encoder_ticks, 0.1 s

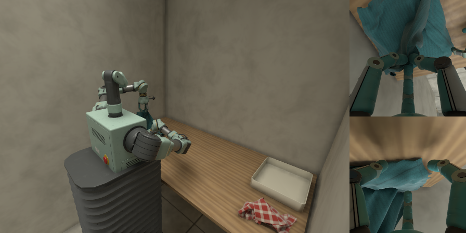R joints 62 -10 -80 83 -139 75 97, 396 292 859, -1 59 -81, -87 40 30, 77, tips 0 -46 146, 40 23 147, -40 23 147. L joints 116 65 -104 100 -129 117 -91, 488 444 1060, 15 15 -98, 9 -99 -14, 2, tips 0 11 144, 8 -4 142, -7 -3 142. Torso joints 355. Base. Camera -289 -699 1531, 66 66 -36, 71 -71 2
2759,1937,1133,2995,471,2899,3147,77,0,-46,146,40,23,147,-40,23,147,3371,2790,860,3188,579,3378,1007,2,0,11,144,8,-4,142,-7,-3,142,355,0,0,2048

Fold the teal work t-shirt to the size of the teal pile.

2752,1905,1120,2935,471,2888,3129,75,0,-46,146,39,23,147,-39,23,147,3371,2790,860,3188,579,3378,1007,15,0,-9,131,-16,9,123,17,10,123,355,0,0,2048
